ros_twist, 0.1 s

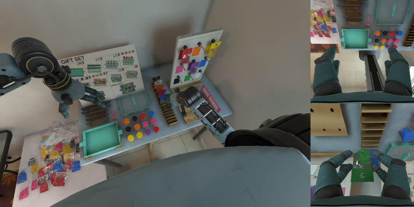R 441 -240 109, 50 0 -87, 0 100 0, 45, tips 19 -31 131, 19 31 131, -19 32 131, -19 -32 131. L 414 157 312, 0 0 -100, 0 -100 0, 112, tips 19 66 131, 19 -66 131, -19 -66 131, -19 66 131. Base. Camera 116 -21 722, 47 -16 -87, -32 -95 0

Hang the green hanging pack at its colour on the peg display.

right_twist: {linear: {x: 0.044, y: -0.262, z: -0.019}, angular: {x: 0.00, y: 0.00, z: 0.00}}
right_gripper: {position: 0.046}
right_thumb: {thumb_x: 0.000, thumb_y: 0.000, thumb_z: 0.000}
right_index: {index_x: 0.000, index_y: 0.000, index_z: 0.000}
right_middle: {middle_x: 0.000, middle_y: 0.000, middle_z: 0.000}
right_ring: {ring_x: 0.000, ring_y: 0.000, ring_z: 0.000}
left_twist: {linear: {x: 0.000, y: 0.000, z: 0.000}, angular: {x: 0.00, y: 0.00, z: 0.00}}
left_gripper: {position: 0.112}
left_thumb: {thumb_x: 0.000, thumb_y: 0.000, thumb_z: 0.000}
left_index: {index_x: 0.000, index_y: 0.000, index_z: 0.000}
left_middle: {middle_x: 0.000, middle_y: 0.000, middle_z: 0.000}
left_ring: {ring_x: 0.000, ring_y: 0.000, ring_z: 0.000}
cmd_vel: {linear: {x: 0.000, y: 0.000}, angular: {z: 0.00}}
